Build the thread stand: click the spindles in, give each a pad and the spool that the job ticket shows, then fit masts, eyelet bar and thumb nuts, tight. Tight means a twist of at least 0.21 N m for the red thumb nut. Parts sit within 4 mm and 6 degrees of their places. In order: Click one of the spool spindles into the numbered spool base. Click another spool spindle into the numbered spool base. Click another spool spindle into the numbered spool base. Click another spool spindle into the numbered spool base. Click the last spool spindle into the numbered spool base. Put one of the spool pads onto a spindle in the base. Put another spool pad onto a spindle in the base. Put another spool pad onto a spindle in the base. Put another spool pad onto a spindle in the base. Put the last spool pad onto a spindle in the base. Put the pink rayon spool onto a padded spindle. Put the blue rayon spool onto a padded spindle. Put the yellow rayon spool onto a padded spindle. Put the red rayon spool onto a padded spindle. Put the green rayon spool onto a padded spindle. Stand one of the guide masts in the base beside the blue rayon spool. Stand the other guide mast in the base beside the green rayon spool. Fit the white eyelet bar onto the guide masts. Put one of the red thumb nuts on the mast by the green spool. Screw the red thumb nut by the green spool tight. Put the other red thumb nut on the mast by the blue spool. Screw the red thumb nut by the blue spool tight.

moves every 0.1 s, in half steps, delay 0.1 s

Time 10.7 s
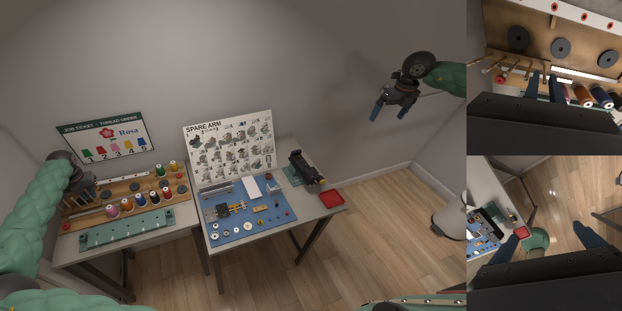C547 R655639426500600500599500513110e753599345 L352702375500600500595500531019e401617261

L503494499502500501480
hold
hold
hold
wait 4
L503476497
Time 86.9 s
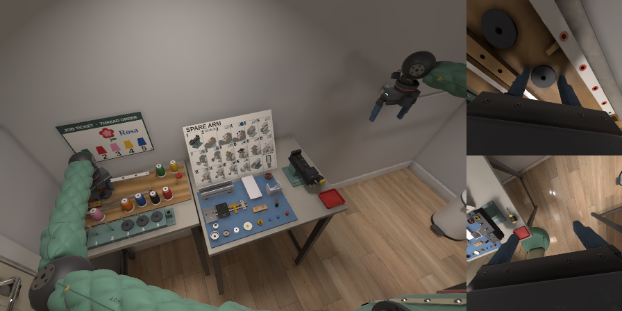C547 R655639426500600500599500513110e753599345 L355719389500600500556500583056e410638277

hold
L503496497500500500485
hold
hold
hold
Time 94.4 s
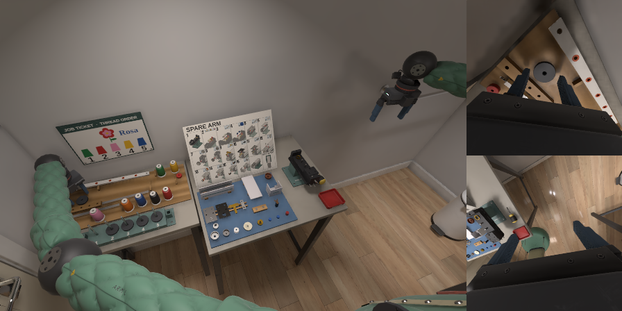C547 R656639426500600500599500513110e753599345 L332714382500600500556500583056e412634285

L504520495
L504508495
L504498495
hold
L503496497499500502485
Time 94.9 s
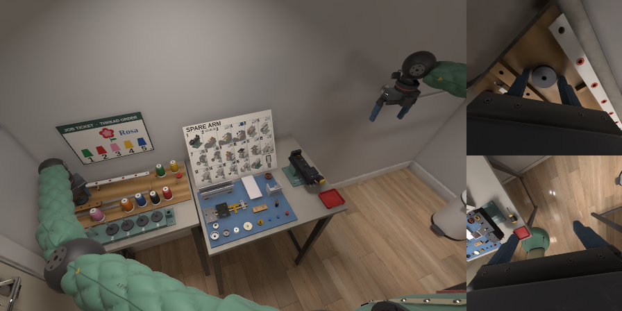C547 R655639426500600500599500513110e753599345 L332718382500600500556500583056e413637286

L503496497
hold
hold
hold
hold
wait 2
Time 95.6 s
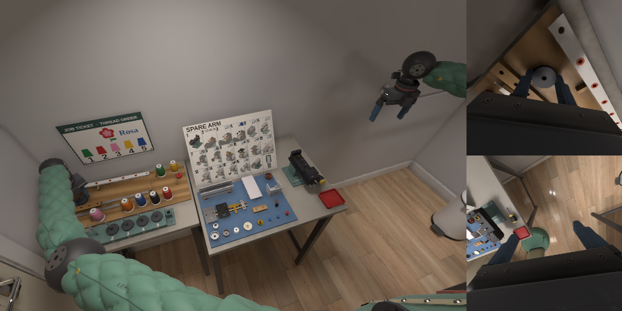C547 R656639426500600500599500513110e753599345 L332718382499600500556500583044e413637287

hold
hold
L506494496
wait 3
L504476495
L507456494
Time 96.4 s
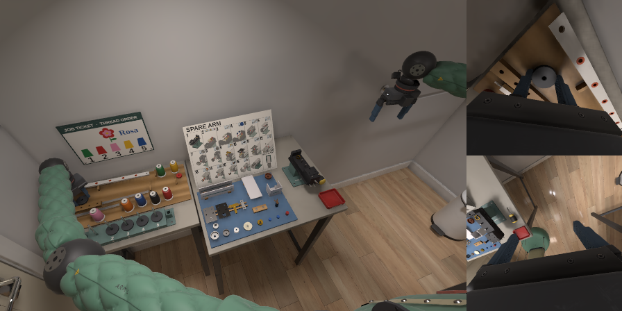C547 R655639426500600500599500513110e753599345 L332718381499600500556500583044e413637286

L516428480500498500500e482474470
L530418464501496498500e470468437
L545416442503494499500e459460404
L562430425501492498500
L571450413500492500500
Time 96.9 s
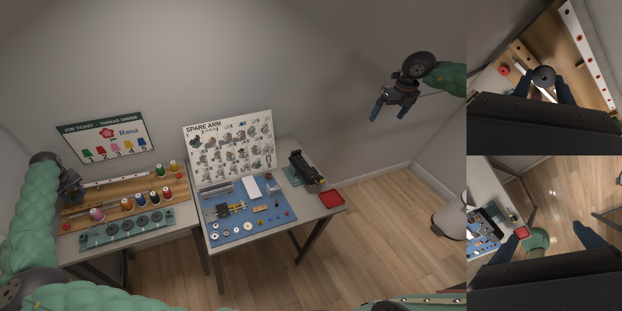C547 R655639426500600500599500513110e753599345 L340700371499600500553500585044e403625260

L576464411500492500500
L578472412501492498500
L578474412499492497500
L575478413499492497500
L569484419501494498500
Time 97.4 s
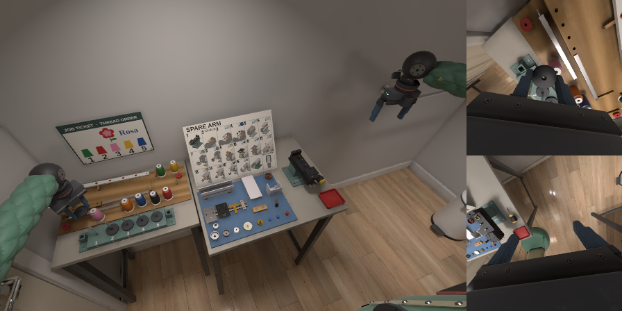C547 R656639426500600500599500513110e752599345 L360693349498600500547501588044e398603232

L553494439501496498500
L535502458
L518504481
hold
hold
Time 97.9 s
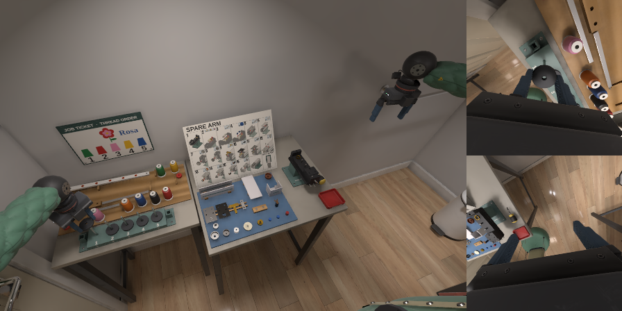C547 R656639426500600500599500513110e752599346 L367693341499600500546500589044e398592225

hold
L501500496
L501506498500500500500
L501510498
L501514498
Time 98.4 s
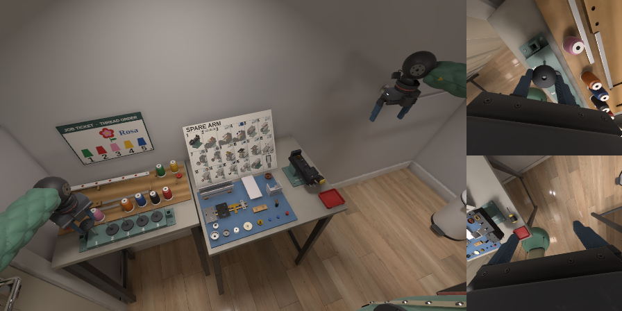C547 R656639426500600500599500513110e752599345 L367695341499600500545500589044e398593225

L501526498
L503538499
L503552499
L503558499
L501554496
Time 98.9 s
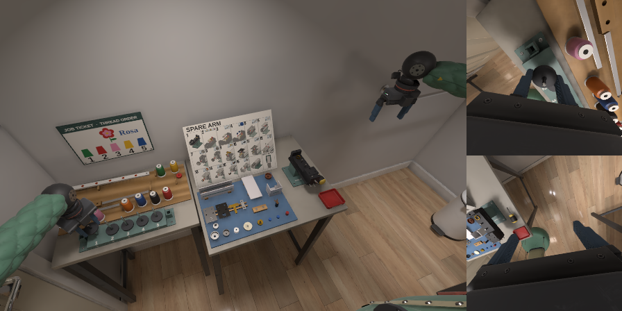C547 R655639426500600500599500513110e752599346 L367707341499600500545500589044e398599228

L503546497
L503530497
L503516497
L503504497
hold
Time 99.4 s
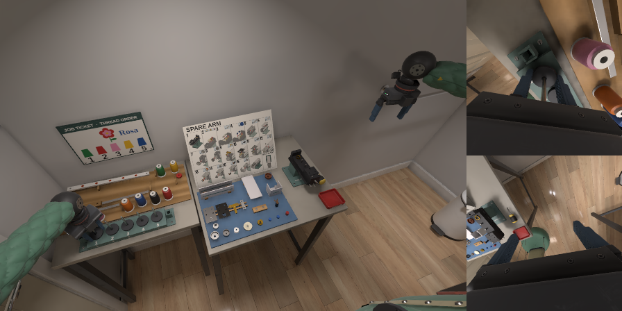C547 R655639426500600500599500513110e752599345 L367714341499600500545500589044e398603230

hold
L503482499
L503462499
L501432498
L501414496
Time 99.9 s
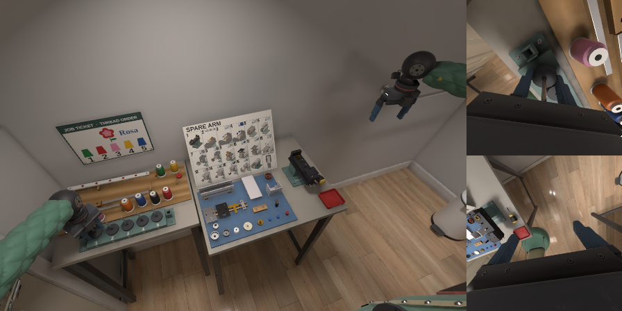C547 R655639426500600500599500513110e752599345 L367708341499600500546500589044e398600229

L503402497499500497500
L503410497
L503448499498500495500
L500490500498500495500
hold
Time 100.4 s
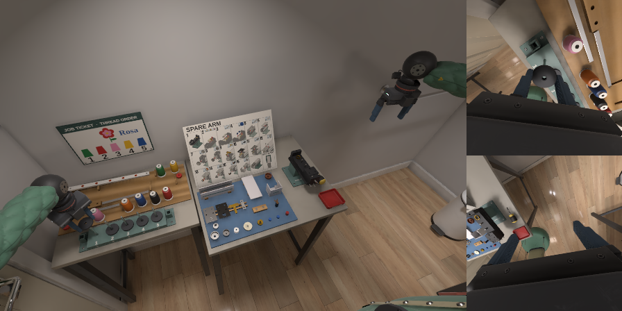C547 R656639426500600500599500513110e752599345 L367692341502600499546500589044e398593226

L501504498
hold
hold
L505496498498500495500
L504502500496500492500
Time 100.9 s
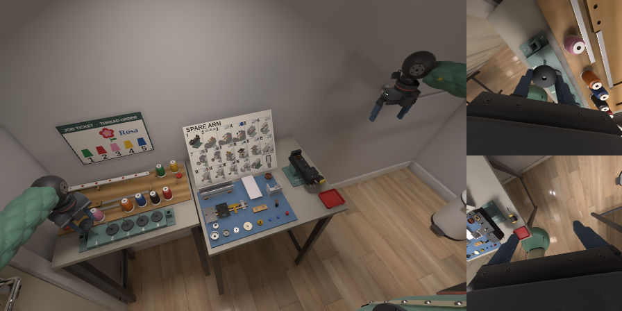C547 R655639426500600500599500513110e752599345 L367694340503600498545500589044e398594226

L503510499
L501516498
L501526496
L503536497
L503550497
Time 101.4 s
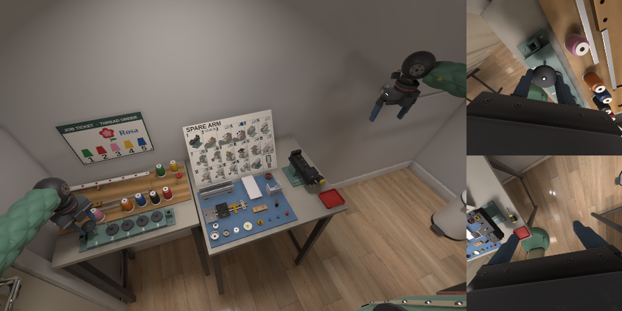C547 R655639426500600500599500513110e752599346 L367699341506600497545500589044e398597228

L503556499
L503556499
L503546499500500500500
L503532497
L501516496
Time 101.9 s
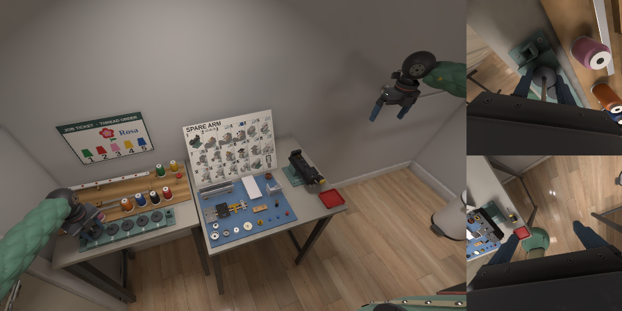C547 R655639426500600500599500513110e752599345 L367713341507600496545500589044e398605231

L503504497
hold
hold
hold
L503496497500500500512
hold
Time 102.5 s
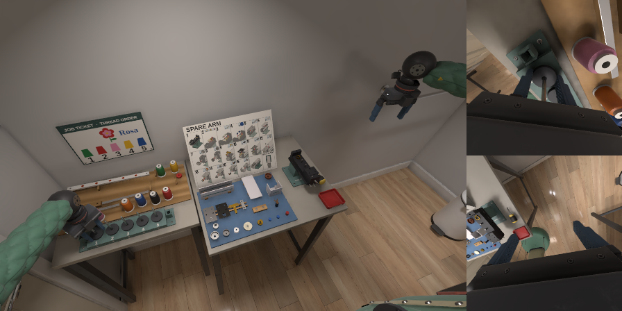C547 R655639426500600500599500513110e752599345 L367715341506600497545500589044e398606232

hold
hold
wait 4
L500496500
hold
hold
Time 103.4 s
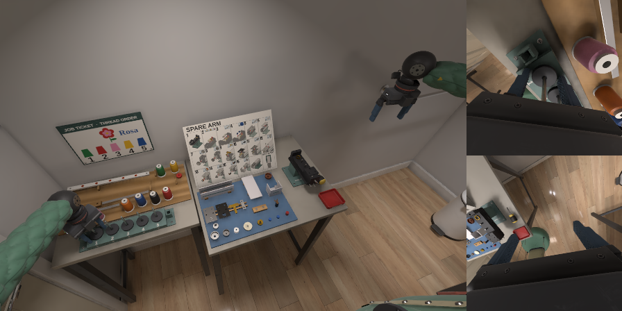C547 R655639426500600500599500513110e752599345 L367715341506600497545500589056e398606232

hold
L501478496
L496456499500500500489
L475430503501500503500
L451420511
L427430530502498505500
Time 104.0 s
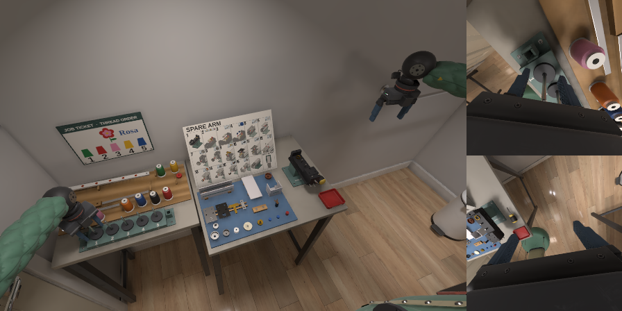C547 R655639426500600500599500513110e752599345 L365708341506600497545500589051e398603231

L428456550504498506500e503558555
L474474569504498508500e505558560
L526482578504500508500e506554558
L550496566
L538504540
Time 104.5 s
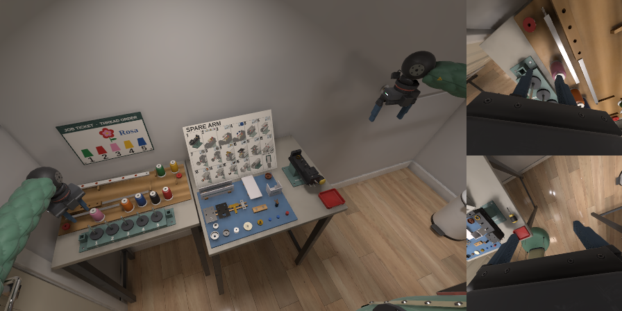C547 R655639426500600500599500513110e752600346 L355698355501600499544500590045e398611239

L520504516
hold
hold
L501498498
hold
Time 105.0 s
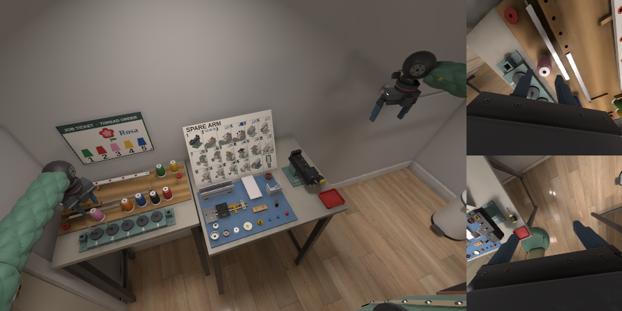C547 R656639426500600500599500513110e752599345 L360698360500600500545500589045e399614242

hold
L503512497
L503530497502500501500
L503544497
L501544496
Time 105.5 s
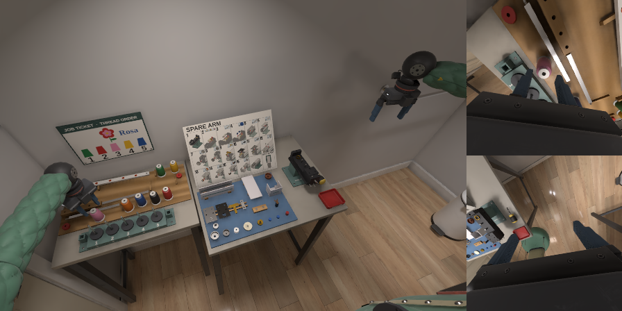C547 R656639426500600500599500513110e752599345 L360703360500600500545500589045e399616243

L501534498
L503518499
L503506499
hold
hold
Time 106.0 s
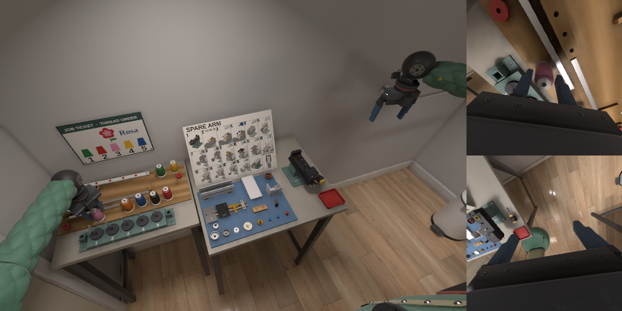C547 R655639426500600500599500513110e752599345 L360710360500600500545500589045e399619244

L503496497499500502484
hold
L501496498
hold
hold
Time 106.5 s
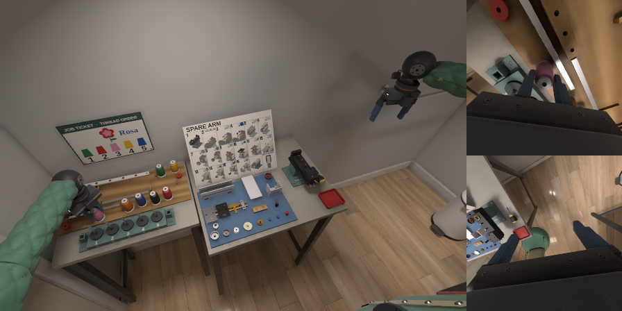C547 R656639426500600500599500513110e752599345 L360710360500600500545500589035e399619244

hold
L503478497
L505456498
L512426496
L524408492
L545404483
